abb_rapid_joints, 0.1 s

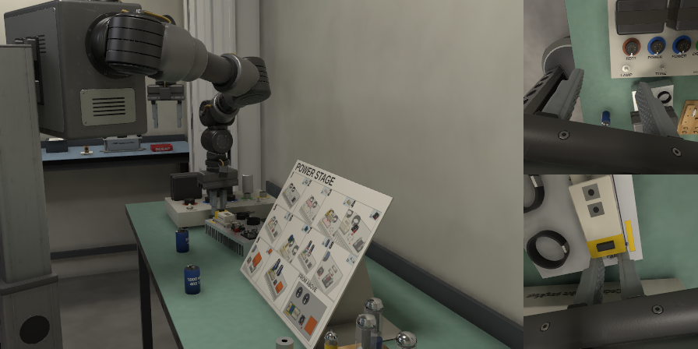R joints 79 -12 -114 70 -66 -3 94, 473 56 70, 0 0 -100, -98 18 0, 17. L joints 119 40 -118 126 -70 13 48, 439 271 312, 0 0 -100, 82 -57 0, 60. Torso joints 894. Base. Camera -441 -1248 490, 63 76 -19, 77 -64 -1
T_ROB_R: MoveAbsJ [79.3,-12.0,-113.7,70.1,-66.4,-3.0,94.3], vmax, fine, tool0;
T_ROB_R: g_MoveTo 16.8;
T_ROB_L: MoveAbsJ [118.8,39.6,-117.8,125.9,-70.3,12.5,48.0], vmax, fine, tool0;
T_ROB_L: g_MoveTo 59.8;
Set_torso [894.2];
Set_base [0.0,0.0,0.0];

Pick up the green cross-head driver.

T_ROB_R: MoveAbsJ [82.5,-9.1,-111.3,76.5,-68.7,-2.8,95.4], vmax, fine, tool0;
T_ROB_R: g_MoveTo 56.8;
T_ROB_L: MoveAbsJ [115.9,40.1,-119.4,119.6,-69.3,10.7,34.6], vmax, fine, tool0;
T_ROB_L: g_MoveTo 49.0;
Set_base [-0.1,0.0,0.0];
